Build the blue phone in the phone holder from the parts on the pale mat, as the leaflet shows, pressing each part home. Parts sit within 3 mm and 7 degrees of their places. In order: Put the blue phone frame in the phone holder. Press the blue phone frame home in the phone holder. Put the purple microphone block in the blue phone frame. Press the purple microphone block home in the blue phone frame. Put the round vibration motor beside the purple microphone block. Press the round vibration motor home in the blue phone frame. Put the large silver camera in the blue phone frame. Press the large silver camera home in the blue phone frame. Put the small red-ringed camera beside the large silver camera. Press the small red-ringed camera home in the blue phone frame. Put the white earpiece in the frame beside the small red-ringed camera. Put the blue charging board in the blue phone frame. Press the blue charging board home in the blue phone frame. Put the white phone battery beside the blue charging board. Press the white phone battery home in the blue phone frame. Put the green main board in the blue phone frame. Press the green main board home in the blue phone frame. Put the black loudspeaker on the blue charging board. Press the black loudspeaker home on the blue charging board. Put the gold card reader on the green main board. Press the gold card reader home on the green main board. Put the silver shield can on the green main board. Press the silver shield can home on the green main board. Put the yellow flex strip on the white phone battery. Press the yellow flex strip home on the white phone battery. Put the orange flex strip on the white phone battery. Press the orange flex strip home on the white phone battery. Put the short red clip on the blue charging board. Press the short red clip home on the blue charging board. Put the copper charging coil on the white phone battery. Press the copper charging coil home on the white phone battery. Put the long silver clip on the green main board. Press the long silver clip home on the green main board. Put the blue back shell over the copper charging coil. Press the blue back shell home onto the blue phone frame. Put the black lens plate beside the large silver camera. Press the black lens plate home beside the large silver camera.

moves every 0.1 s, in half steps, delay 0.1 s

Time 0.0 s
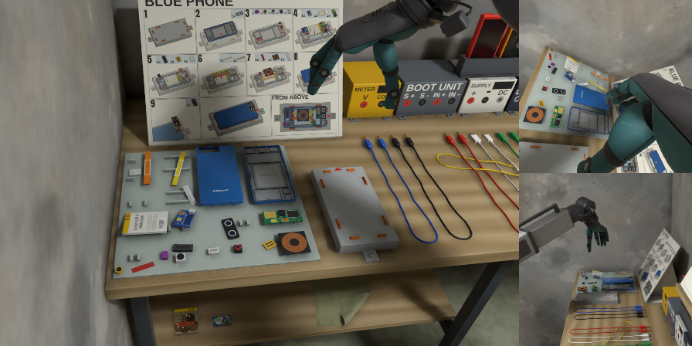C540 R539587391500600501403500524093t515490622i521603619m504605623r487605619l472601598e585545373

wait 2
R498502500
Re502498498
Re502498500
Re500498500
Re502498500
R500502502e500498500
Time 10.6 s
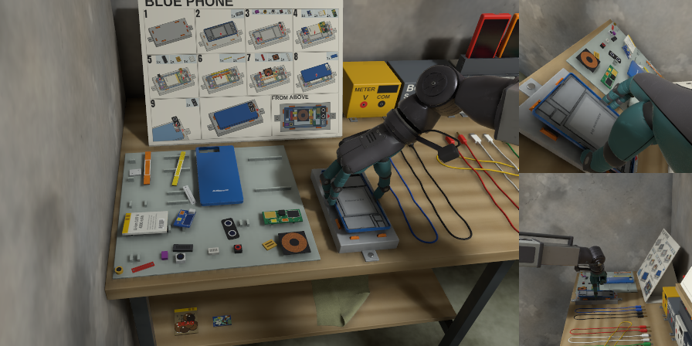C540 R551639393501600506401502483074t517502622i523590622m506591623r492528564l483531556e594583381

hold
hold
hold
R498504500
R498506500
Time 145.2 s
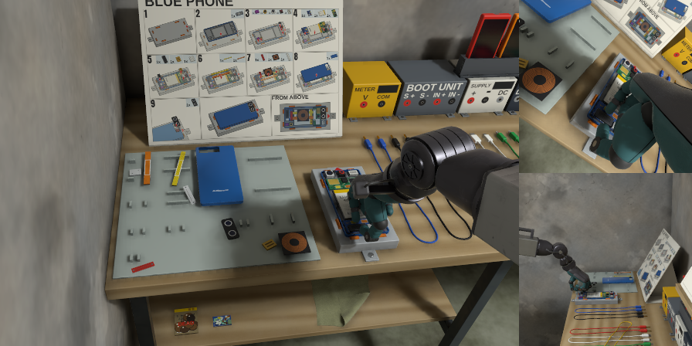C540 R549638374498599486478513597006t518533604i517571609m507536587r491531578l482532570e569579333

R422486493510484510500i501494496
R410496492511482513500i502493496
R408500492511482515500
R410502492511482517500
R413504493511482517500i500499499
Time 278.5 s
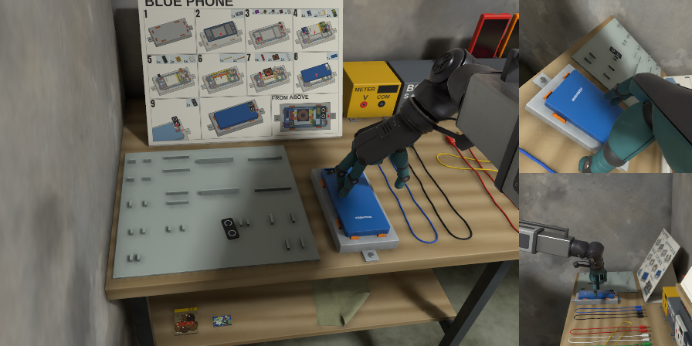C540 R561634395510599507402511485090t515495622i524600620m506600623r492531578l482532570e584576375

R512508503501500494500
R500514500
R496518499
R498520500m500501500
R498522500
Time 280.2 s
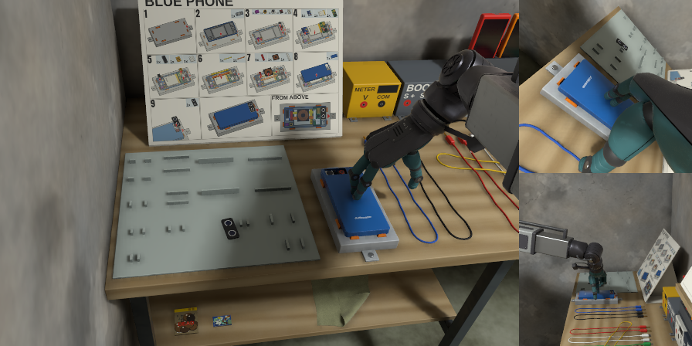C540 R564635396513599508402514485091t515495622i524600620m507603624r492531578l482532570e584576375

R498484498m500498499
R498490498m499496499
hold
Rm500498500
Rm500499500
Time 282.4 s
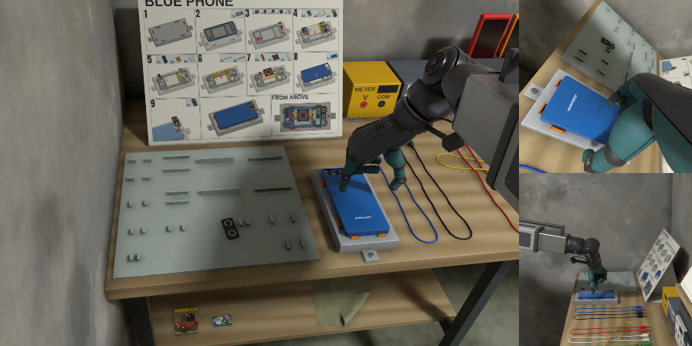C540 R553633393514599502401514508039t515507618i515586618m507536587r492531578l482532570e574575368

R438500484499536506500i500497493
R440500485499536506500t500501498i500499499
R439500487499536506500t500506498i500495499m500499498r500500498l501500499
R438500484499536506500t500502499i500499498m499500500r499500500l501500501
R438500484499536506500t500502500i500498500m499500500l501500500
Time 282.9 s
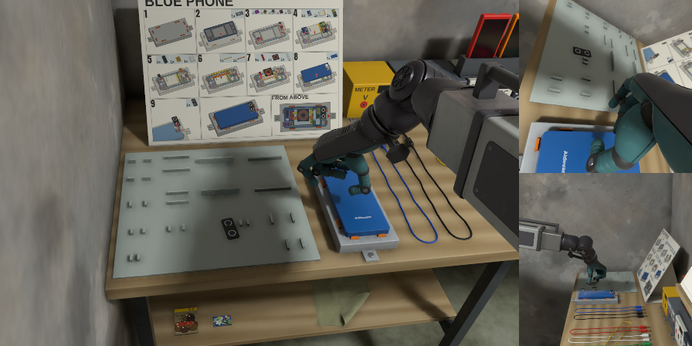C540 R539633389510599497408510537028t515515608i516579608m507536586r492531578l482532570e565575360

R438500484499534506500t501507498i501493497m500499497r500499497l501499498
R439500487501534504500t501500499i500501498m500500501r501500500l500500501
R440500485501536504500i500503498r500500501
R438500484501536506500m500501502l500501502
R438500484501536506500
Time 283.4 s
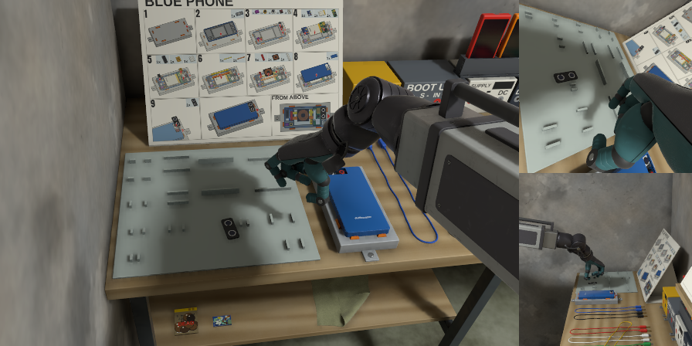C540 R521633385503600494426506567025t516518606i516579605m506536587r492531578l482532570e549576348

R440500485501536504500
R440502485503536505500r500500499
R438502484503536505500
R438504484503534505500
R444510485503532505500
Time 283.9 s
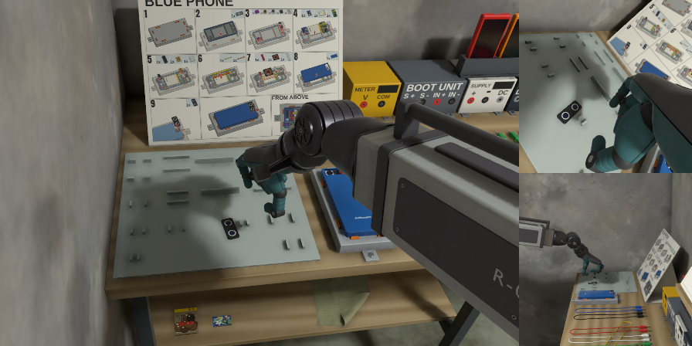C540 R505633380497600496451502587026t516517607i516579605m506536587r491531578l482532570e534577339

R456528488501526504500
R469542493502520502500
R482540496
R492528498
R498516500
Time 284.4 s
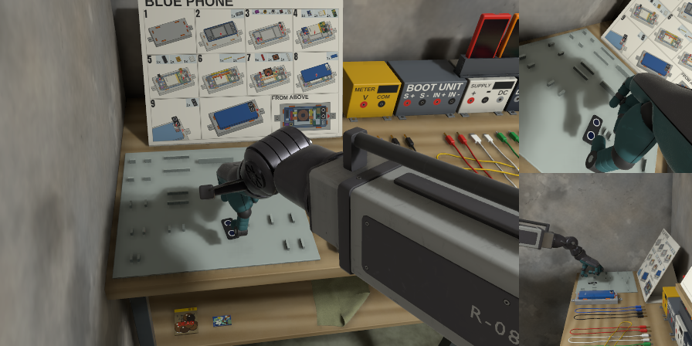C540 R496641378494600498467500595026t516517607i516579605m506536587r491531578l482532570e526584335

hold
hold
hold
R498508500
R498518500
R498522500
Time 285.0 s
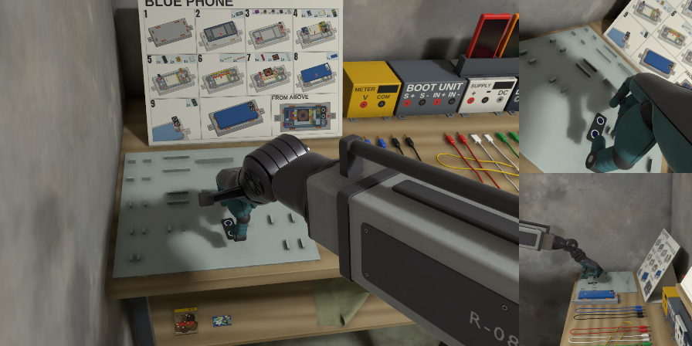C540 R496643378494600498467500594026t516517607i516579605m506536587r491531578l482532570e526586335

R498522500
R498520500
R498516500
R500512500
R500508500
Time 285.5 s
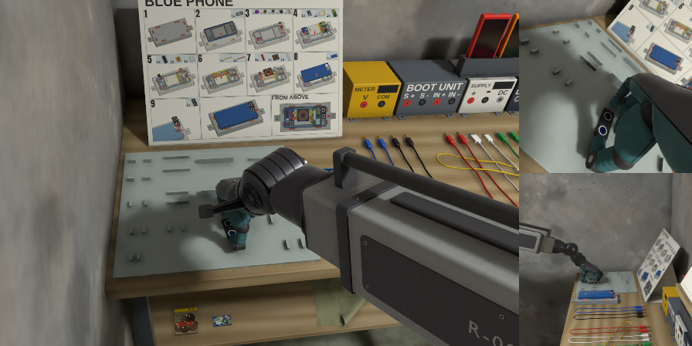C540 R496648378494600498467500594026t516517607i516579605m506536587r491531578l482532570e526590335

hold
R498504502t500502499i500498500
Rt500504498i500495500
Rt500504498
Rt501504498i501495500
Rt501500500i500495500
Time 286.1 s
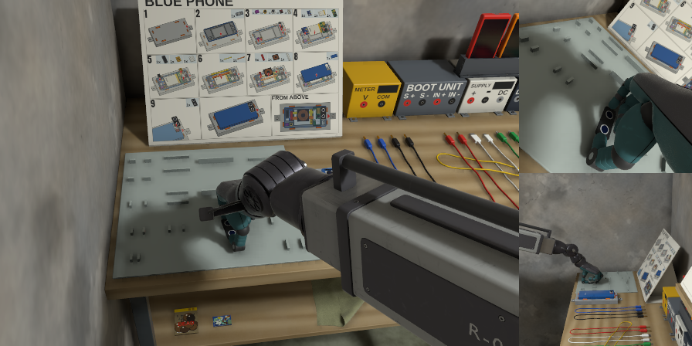C540 R496649378494600498467500594020t516521605i516576605m506536587r491531578l482532570e526590335

Rt500499500i501495500
R498502500t499502499i500498499
Rt500505499i501497499m500499496r500499496l501500497
Rm500498496l502499496
Rm500498496r500499496
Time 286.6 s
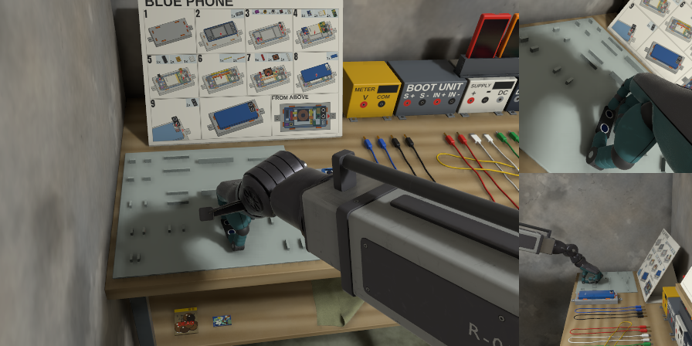C540 R496649378494600498467500594019t517521605i517575605m506536585r491531576l482532569e526590335

Ri500496499m501498496r500499496l501499496
Rm501498496r500499496
Rm500499496r500499496l501500497
R498500500m500500497r500499496l501500498
R498492500
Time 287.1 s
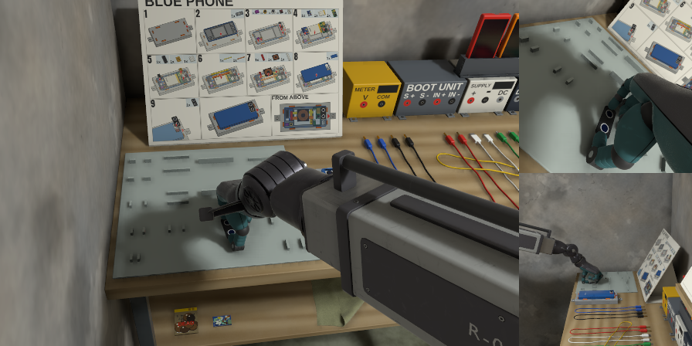C540 R496649378494600498467500594018t517522605i517575605m507533579r492529571l483531563e526590335

R500478500m500500497r500500497l501500499
R505458505500504500500
R510444508500512500500
R519448515500522500500
R528460521500530500500
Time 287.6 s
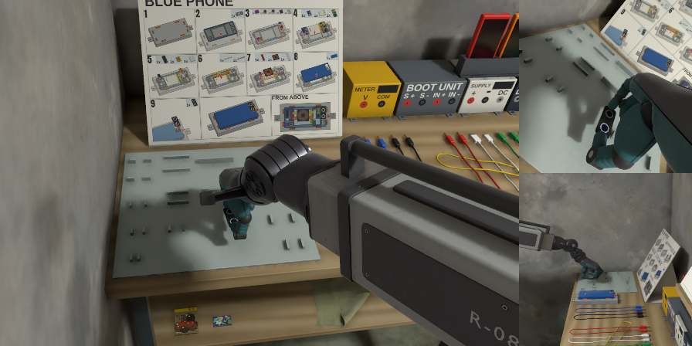C540 R498639379493600498473500596018t517522605i517575605m507533575r492529569l483531561e527582335

R532478523500536500500
R534492524500538500500
R534500524500538498500
R534500524500538498500
R534500524500538498500
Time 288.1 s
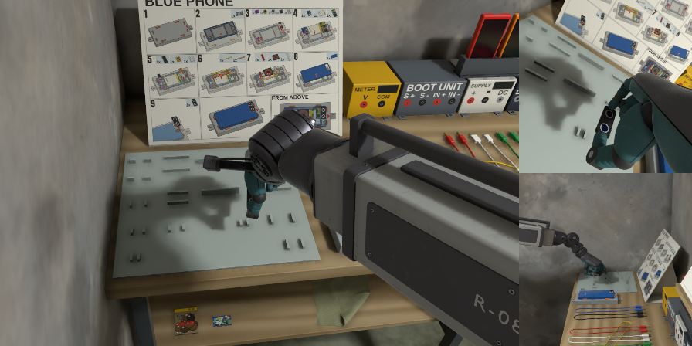C540 R507635385493600500505500600018t517522605i517575605m507533575r492529569l483531561e527579338

R535502526500538498500
R535502526500536498500
R534500524500536498500
R534500524500538498500
R534500524500538498500
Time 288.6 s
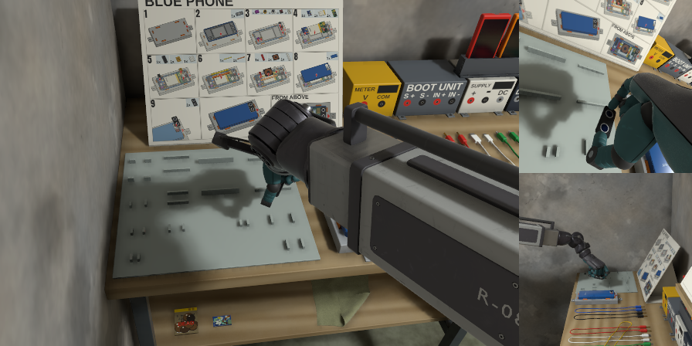C540 R517635392493600502538500592018t517522605i517575605m507533575r492529569l483531561e526579344

R534500524500536498500
R534500524500536498500
R534500524500538500500
R534500524500538500500
R534500524500538498500
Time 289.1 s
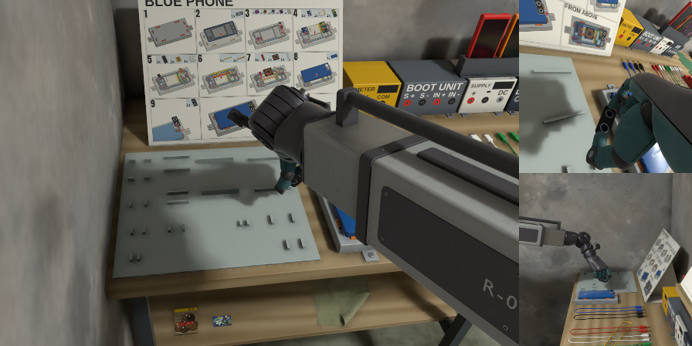C540 R527635398494600505567500574018t517522605i517575605m507533575r492529569l483531561e526580353

R534500524500536498500
R532500523500536498500
R532500523500536498500
R534500524500538500500
R536500524498538500500
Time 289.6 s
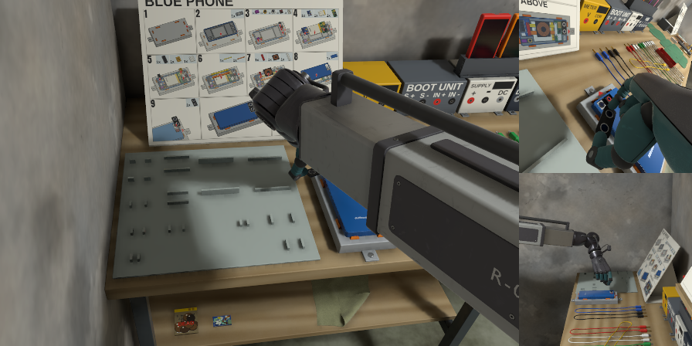C540 R536635405497600507588500547018t517522605i517575605m507533575r492529569l483531561e527580365

R534500524498536500500
R532500523500534498500
R525500518500528498500
R515502514500520498500
R508504508500510500500
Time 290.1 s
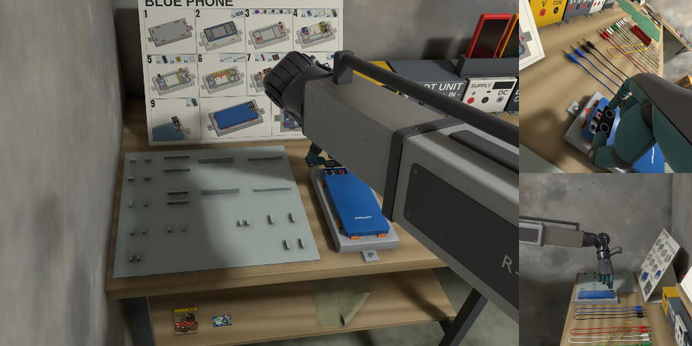C540 R544636411499600507598500519018t517522605i517575605m507533575r492529569l483531561e529581377

R502504502
R498502500
R496502499500500498500
hold
hold
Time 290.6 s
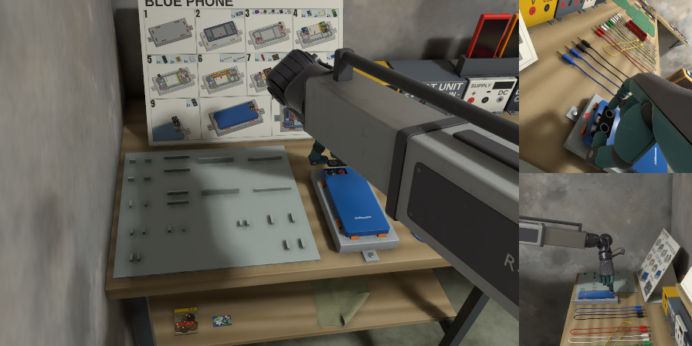C540 R545636411499600507599500516018t517522605i517575605m507533575r492529569l483531561e529581378

R498510500510502502500
R496518501516502503500
R496516501512502503500
R496510501
R498506500502500500500
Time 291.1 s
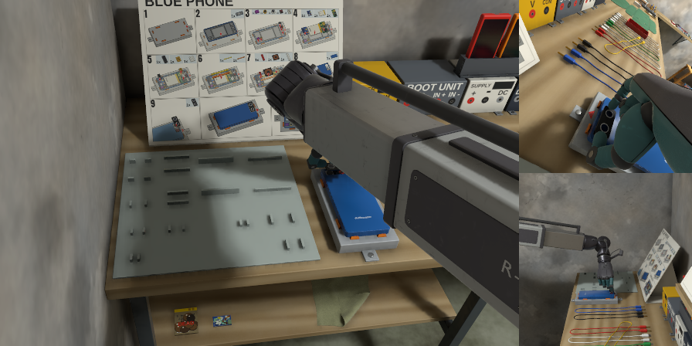C540 R545639412498599515599500515018t517522605i517575605m507533575r492529569l483531561e529584375

R498504500
hold
hold
hold
R498502498
R498504498
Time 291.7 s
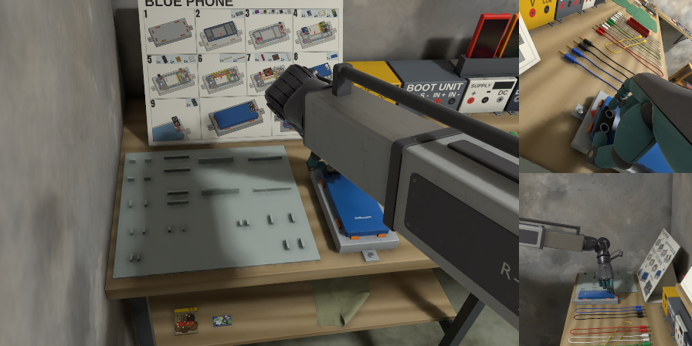C540 R545640412497599515599500515018t517522605i517575605m507533575r492529569l483531561e529585375

hold
Rt499503499i500497499
Rt500501500i500499500r500500499
Rt500499500i500501500r500500501l499500500
Rr499500500l499500500
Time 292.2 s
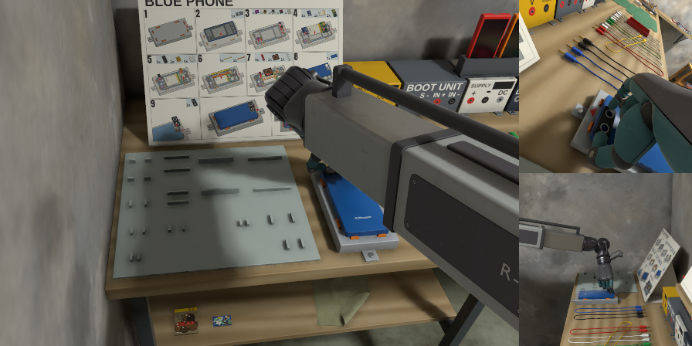C540 R545641412497599515599500515018t517522605i517575605m507533575r492529569l483531561e529585374

Rt500499501i500502500r500500499l501500500
Rt500497502i500502500m500501505r500501503l501500504
Rt500497501m500502508l500500505
Rm500502508r500501503l500500505
Rm500502506r500501503l500500504
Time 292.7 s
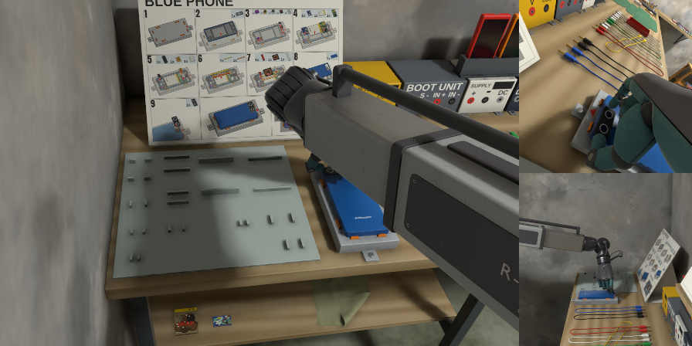C540 R545641412497599515599500515023t517518606i516578605m507535582r492530573l482530565e529585374

Rr499501503l500501502
Rm500501502r499501503l500501502
Rr500501503l500501502
Rl500501502
Rm500500501r500500501l500501503
R498492500
R496484499498500500500
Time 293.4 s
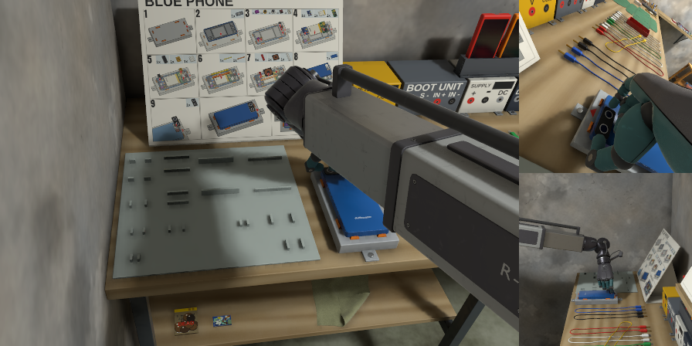C540 R545641412497599515599500515024t517518606i516578605m507536586r491531578l482532570e529585374

R488486497492500507500
R479494493484498515500
R475498492482498518500
R475498492482498516500
R482504496490498510500
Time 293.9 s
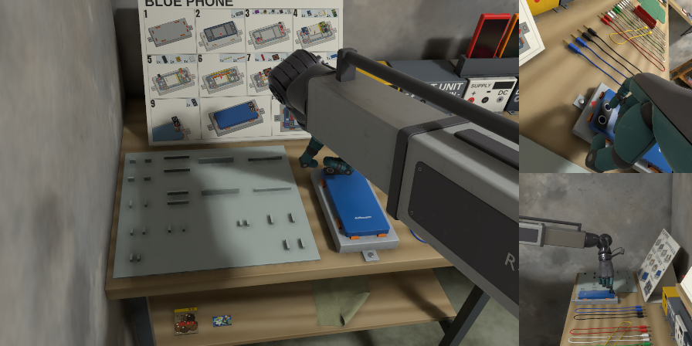C540 R540638410486599503598513515024t517518606i516578605m507536587r491531579l482532570e530580378

R492510498
R498512500500500502500
R498512500
R498514500t499500500
R496514499i499502501
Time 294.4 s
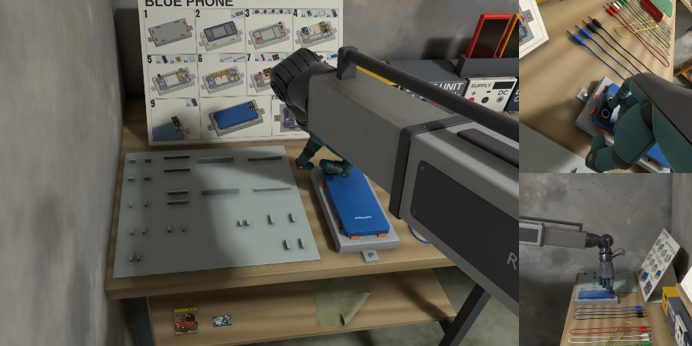C540 R539640409484599502598515515023t517518606i517576604m507536587r491531579l482532570e530581379

hold
Ri499503503
R496510499
Ri499503504
Ri498504504
hold
R496510499i498505504
R496502499
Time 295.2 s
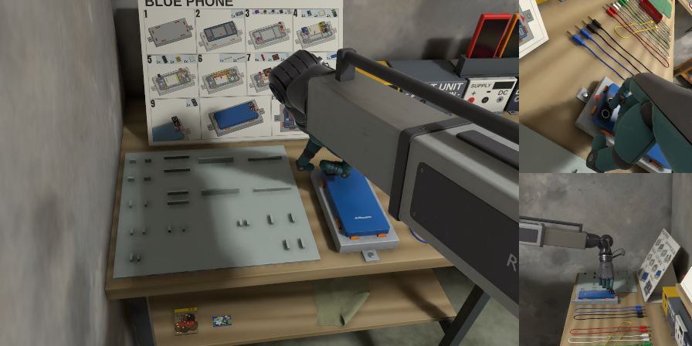C540 R539640410485599502598514516023t516518606i517576604m507536587r491531579l482532570e530582379

R496488499t500498500i498507504
R499466494t499494504i497511508
R503442484t499493506i498511509
R512428466i500503505
R518426449t500497503i501498501
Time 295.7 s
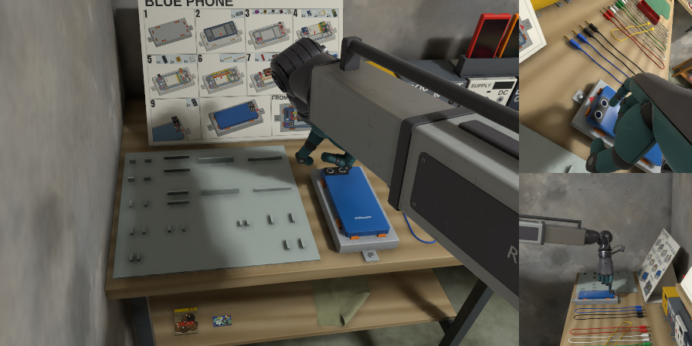C540 R540631407484599502598516515036t515512611i514589614m507536587r491531579l482532570e532572375

R525428436i501496499
R526434428
R526452428
R525470434
R520488449
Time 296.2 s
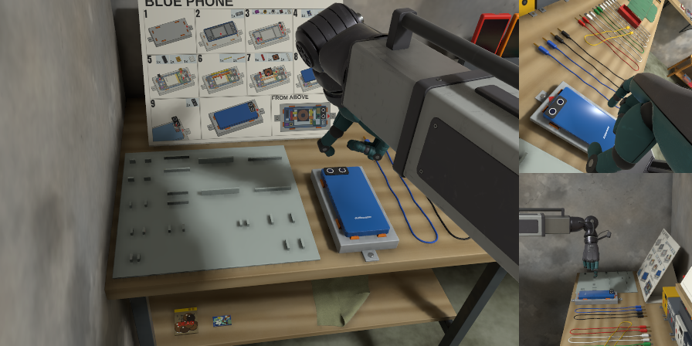C540 R547615390484599502598516515035t515510613i515585614m507536587r491531579l482532570e539559357

R511496468
R503500484
hold
hold
hold
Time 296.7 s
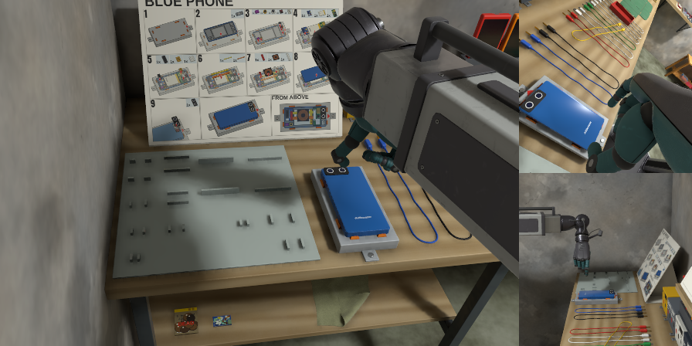C540 R549614384484599502598516515035t515510613i515585614m507536587r491531579l482532570e541559353

hold
hold
hold
hold
hold
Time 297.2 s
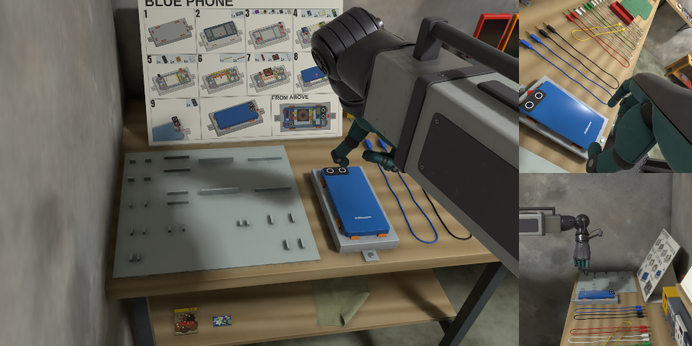C540 R549614384484599501598516515035t515510613i515585614m507536587r491531579l482532570e541559353

hold
hold
hold
hold
hold
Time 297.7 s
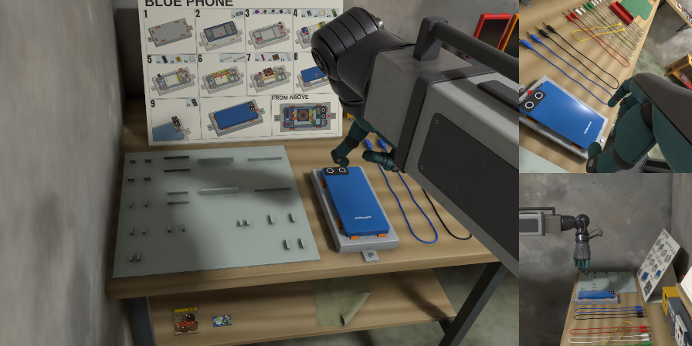C540 R549614384484599501598516515035t515510613i515585614m507536587r491531579l482532570e541559353

done
